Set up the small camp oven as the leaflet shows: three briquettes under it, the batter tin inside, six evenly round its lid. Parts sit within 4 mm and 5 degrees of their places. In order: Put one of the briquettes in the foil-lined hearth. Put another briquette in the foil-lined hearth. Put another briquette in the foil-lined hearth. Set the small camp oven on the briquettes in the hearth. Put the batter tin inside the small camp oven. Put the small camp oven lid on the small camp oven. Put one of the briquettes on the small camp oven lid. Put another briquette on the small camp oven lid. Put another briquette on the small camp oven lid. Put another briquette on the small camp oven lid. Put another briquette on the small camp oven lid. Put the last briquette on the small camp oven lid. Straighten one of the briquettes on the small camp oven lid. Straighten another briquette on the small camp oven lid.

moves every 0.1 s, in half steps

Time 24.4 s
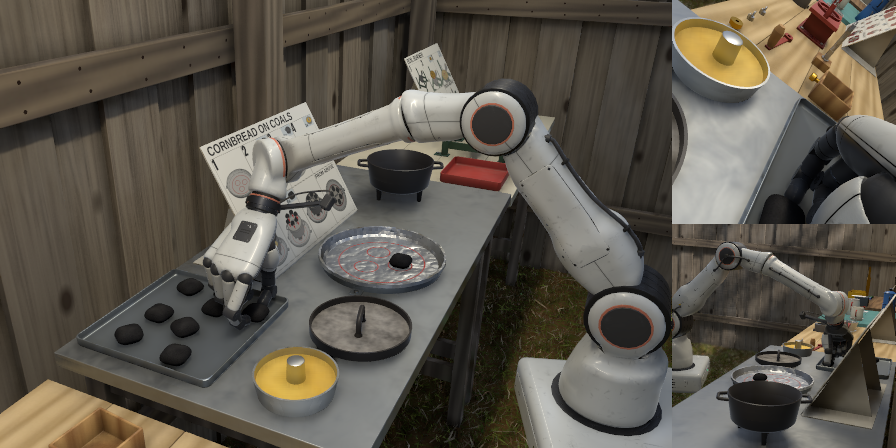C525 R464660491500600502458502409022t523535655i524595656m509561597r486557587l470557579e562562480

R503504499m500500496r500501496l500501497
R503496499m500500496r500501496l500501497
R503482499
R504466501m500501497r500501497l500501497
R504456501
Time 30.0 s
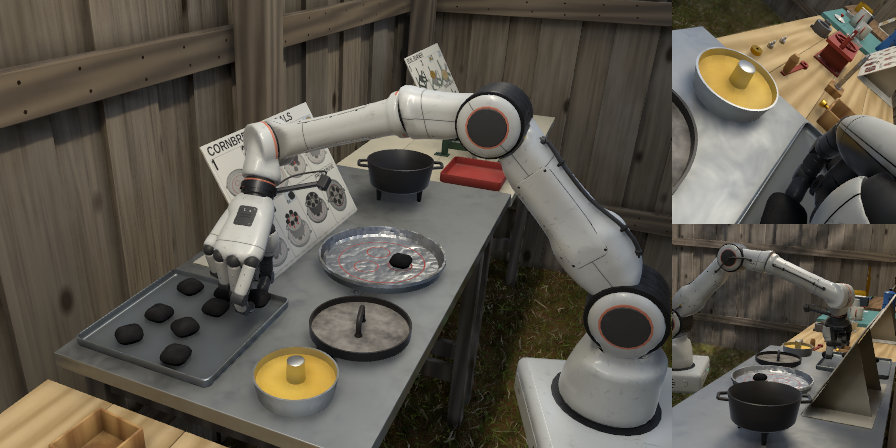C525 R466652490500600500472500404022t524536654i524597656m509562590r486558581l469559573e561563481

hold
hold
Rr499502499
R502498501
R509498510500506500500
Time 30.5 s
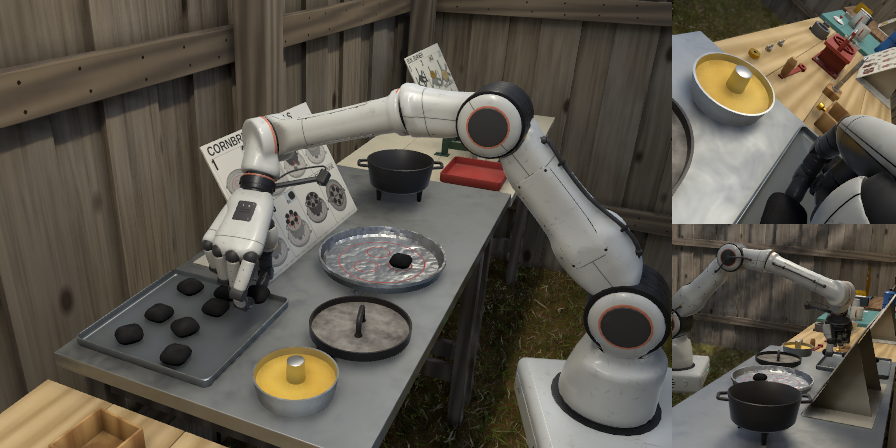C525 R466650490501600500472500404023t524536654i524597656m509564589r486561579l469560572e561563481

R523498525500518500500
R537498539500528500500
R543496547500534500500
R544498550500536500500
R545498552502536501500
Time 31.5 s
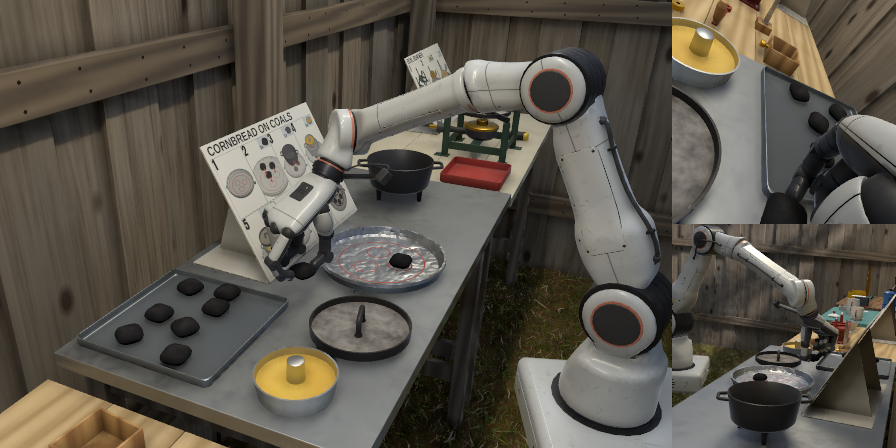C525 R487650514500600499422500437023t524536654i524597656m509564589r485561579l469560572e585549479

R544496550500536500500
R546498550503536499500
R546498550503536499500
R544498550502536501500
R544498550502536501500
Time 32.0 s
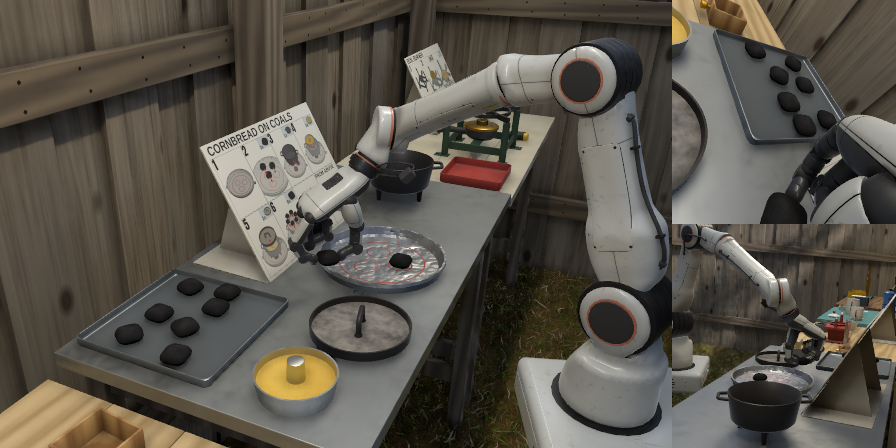C525 R499650527500600499405500468023t524536654i524597656m509564589r485561579l469560572e595545476

R545498548503536499500
R544498550503536499500
R544498550503536499500
R546498550503534499500
R546498550503536499500
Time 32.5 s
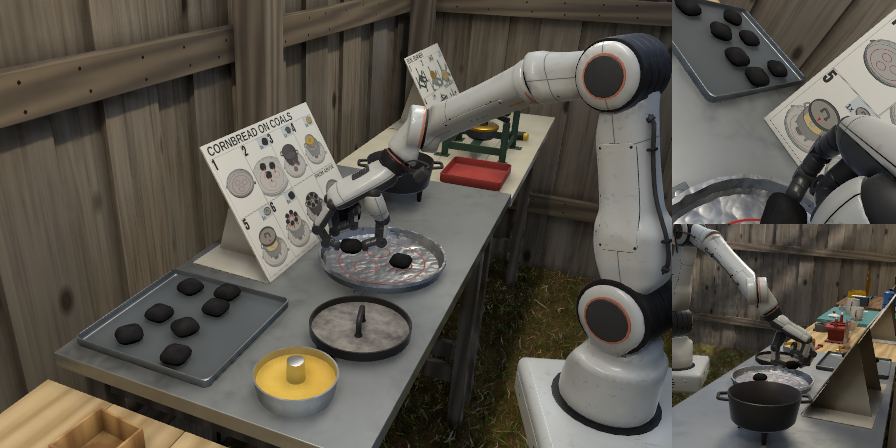C525 R511650541500600499400500502023t524536654i524597656m509564589r485561579l469560572e602543472

R544498550503536499500
R544500550501536498500
R544500550503536499500
R541504546503534499500
R535512540503530499500
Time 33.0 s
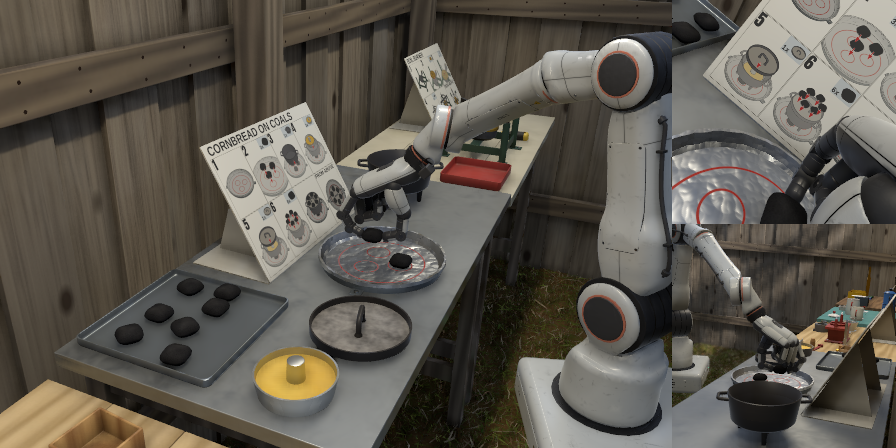C525 R523651555499600499407500536023t524536654i524597656m509564589r485561579l469560572e606542469

R524512528503520499500
R511506510
R502500501
R500498500501500498500
hold
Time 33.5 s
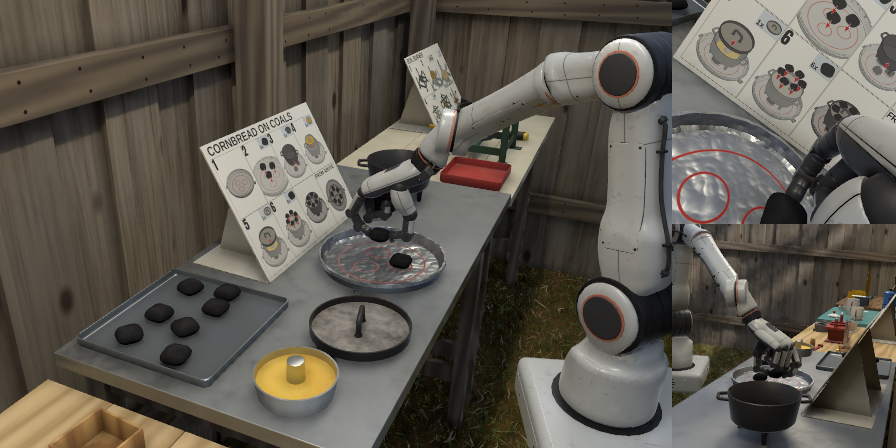C525 R526652558500600500410500544023t524536654i524597656m509564589r485561579l469560572e606542469

hold
R499516497
R498530499
R500532500
R500524500502500501500
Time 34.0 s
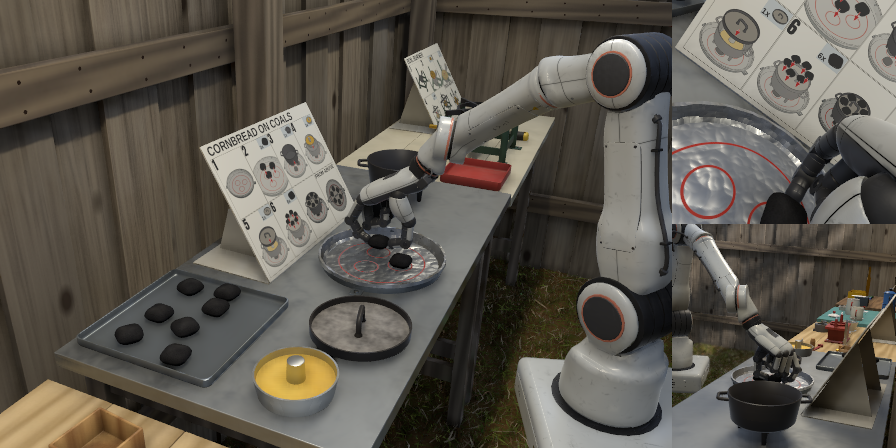C525 R526657558500600499410501544023t524536654i524597656m509564589r485561579l469560572e605542472

R501518498
R501514498t500503499i501497499
Rt500501500i500499500
Rt500499500i500501500
Rt500499500
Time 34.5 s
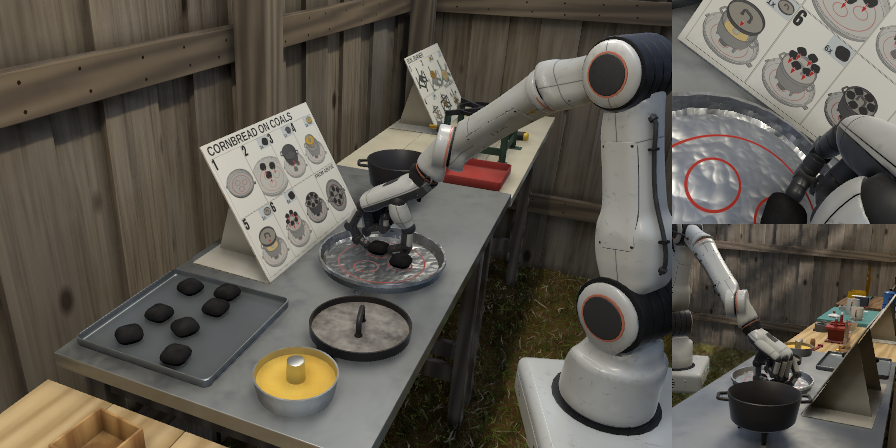C525 R526661559500600500410500544025t524535654i524598656m509564589r485561579l469560572e604543473

Rt500498500i500502500
hold
Rt500498500
Rm500499503r500499502l500499502
Rm500499508r500498506l501498505
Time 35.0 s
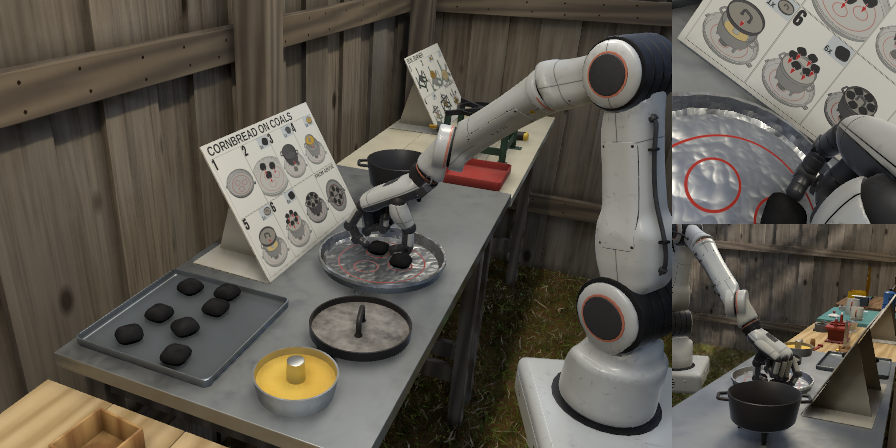C525 R526661559500600500410500544027t524533654i524600656m509563591r486561580l468559573e604543473

Rm500499508r501495507l501497508
Rm500500509r500498508l501499504
Rm500499508r500500505l501497505
Rr500500506l501498504
Rm500499504r500500503
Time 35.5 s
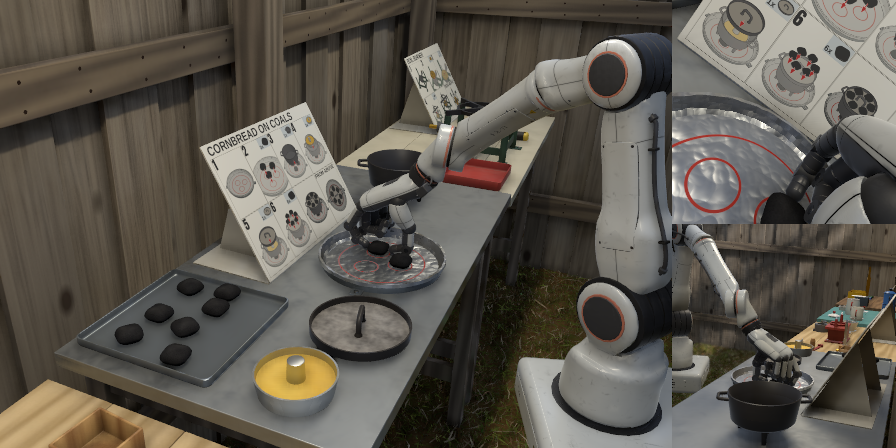C525 R526661559500600500410500544027t524533654i524600656m509562604r486557591l470555582e604543473

Rr500500503l501500502
R501498498r500500502l500501502
hold
hold
R501500498
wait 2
R501476498
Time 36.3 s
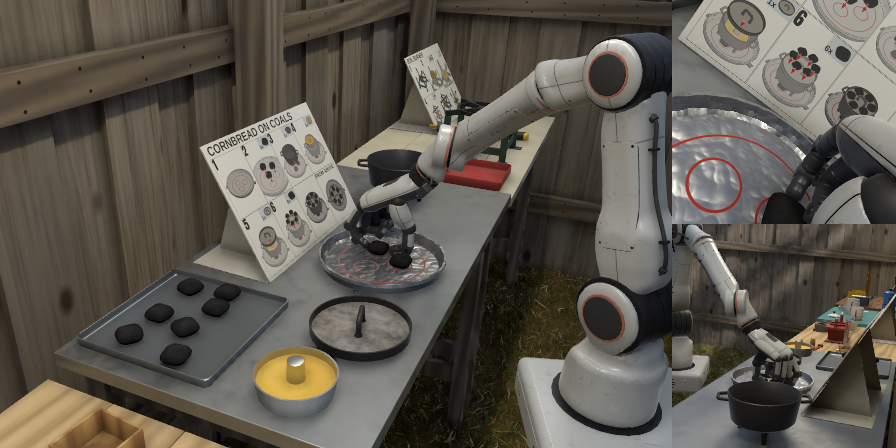C525 R526660558500600500410500544027t524533654i524600656m509561605r486557594l469556585e604543473

R499454497
R494434494
R489434483t499498501i499502501
R472448465498496499500
R455472446
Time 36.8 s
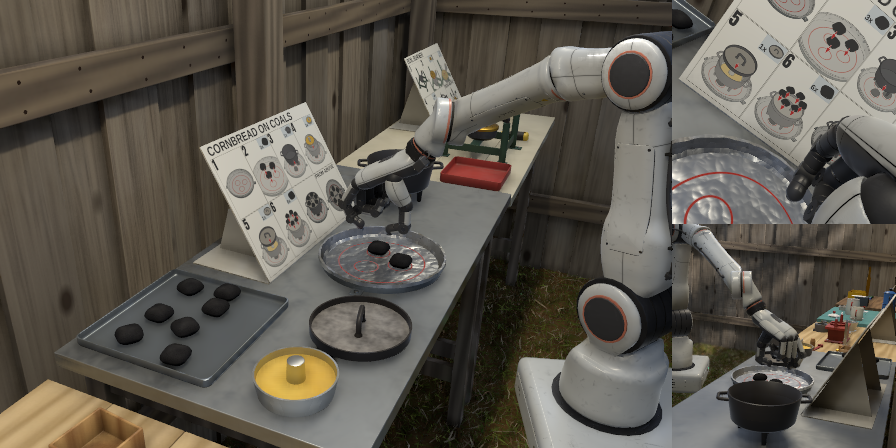C525 R521646553500600500410500543029t523531655i523602657m509561605r486557594l469556585e608541466

R441490432501496498500t500500501
R434500422500496500500
R429504418499494502500
R429502418499494502500
R431502418
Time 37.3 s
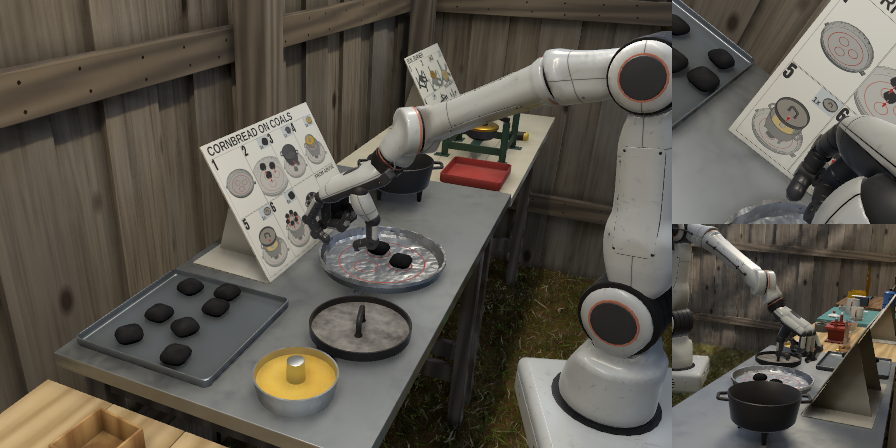C525 R503646532501600501408501539029t523531656i523602657m509561605r486557594l469556585e607541462

R431504418499496502500
R431504418499494502500
R429502418499494502500
R429502418497494501500
R431504418
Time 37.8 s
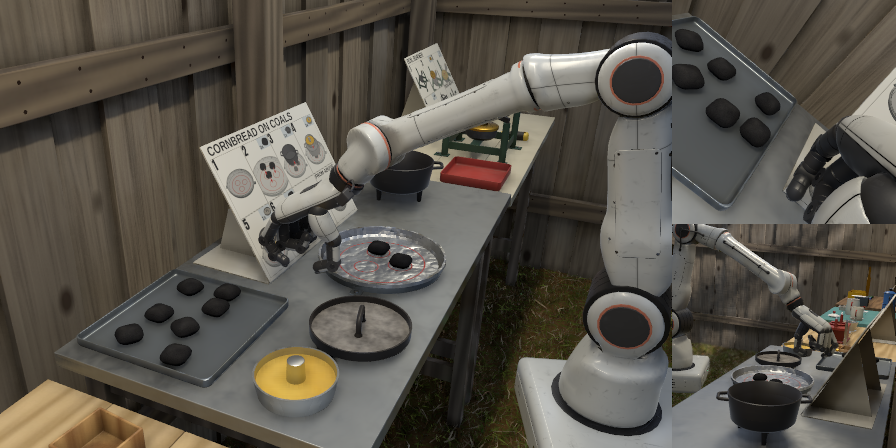C525 R484647510502600501406501535029t523531656i523602657m509561605r486557594l469556585e602541462

R433504419499496502500
R431504418499494502500
R433504421
R431502418499496504500
R431502418499494504500
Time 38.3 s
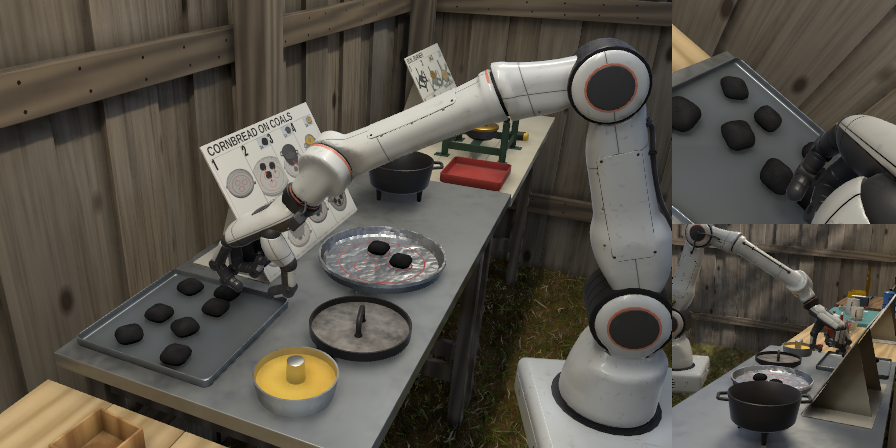C525 R464648488501600501405501531029t523531656i523602657m509561605r486557594l469556585e591544461

R433502419497494501500
R431504418497496501500
R433504421499496504500
R438506425499494502500
R441506432
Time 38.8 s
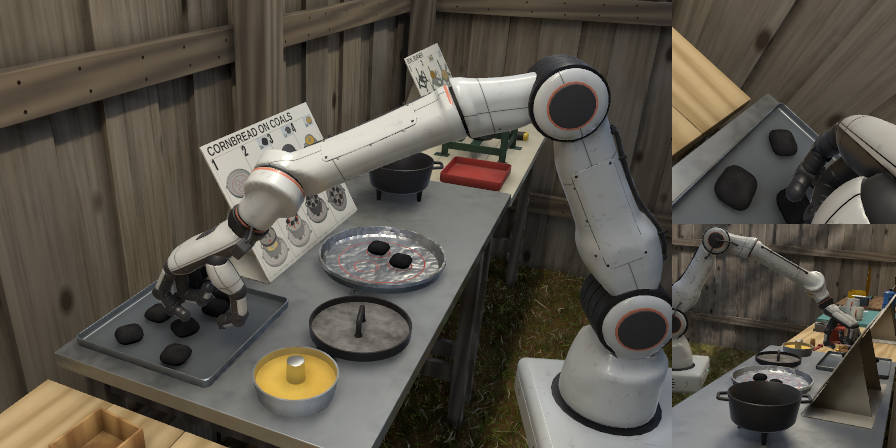C525 R447650469502600501404501527029t523531656i523602657m509561605r486557594l469556585e577549458

R454512445499498504500
R467514461499498504500
R483508481
R497502497
hold
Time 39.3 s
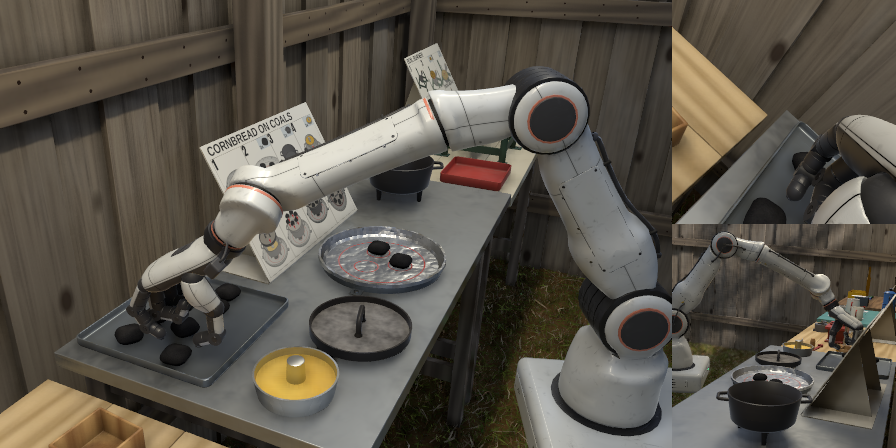C525 R439652460501600500403501526029t523531656i523602657m509561605r486557594l469556585e569552456

hold
hold
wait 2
R503496503
hold
hold
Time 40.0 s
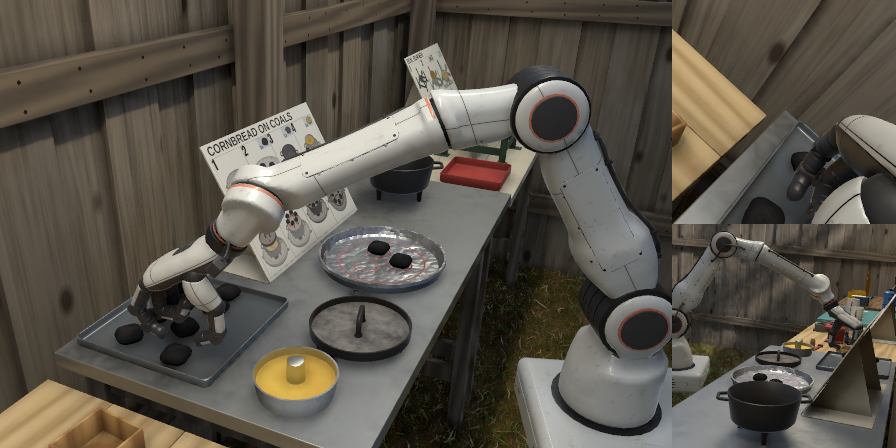C525 R439652460500600500403500526029t523531656i523602657m509561605r486557594l469556585e570552456

hold
R493502495500498500500
R486508491
R489522494
R498530499
R502530501
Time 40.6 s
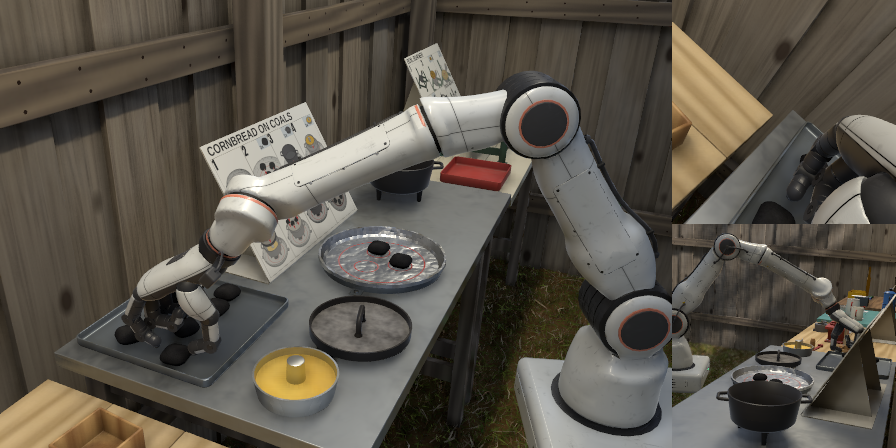C525 R437657459501600500403501525029t523531656i523602657m509561605r486557594l469556585e567554456

R502526501
R502518501
R502512501
hold
Ri500501501
Rt500502499i500498500
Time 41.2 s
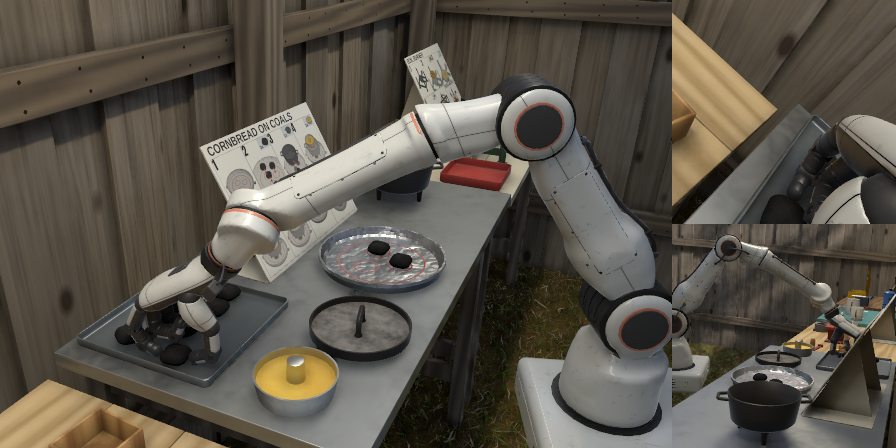C525 R437661459500600500403500525029t523531656i523601657m509561605r486557594l469556585e565555456

Rt501505499i501496500
Ri501495500
Ri501495500
Ri500499500
Rt500504499i500498500m500500498r500500498l501500498
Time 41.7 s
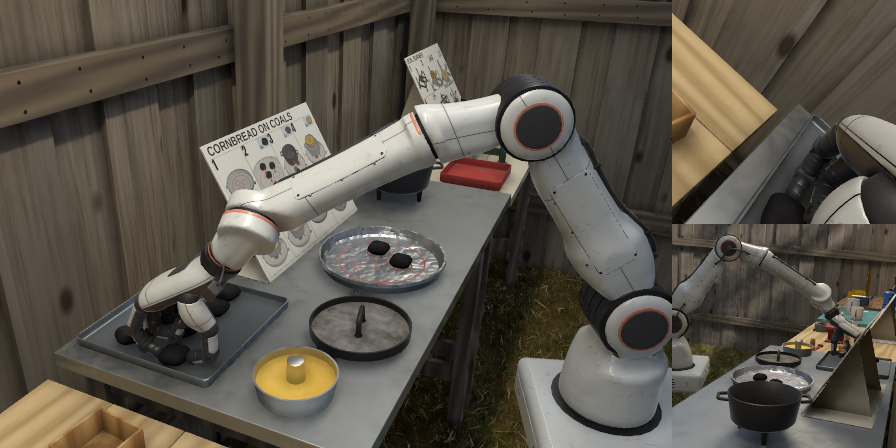C525 R437661459500600500403500525023t524535655i524598656m509561605r486557594l469556585e565555456

Rt500505498i500497499m500499495r500500496l501501496
Rr500500496
Ri500496499m500500495r500500496l501501496
Rm500500495r500500496l501501497
Rr500500496l501501497
